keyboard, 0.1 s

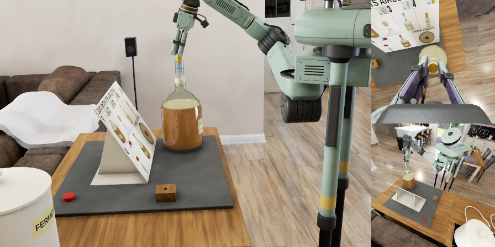R -38 235 1622, -30 95 6, 21 0 98, 20. Base. Camera 633, -1 31 95, 100 4 0

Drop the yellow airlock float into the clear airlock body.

> f4 x20
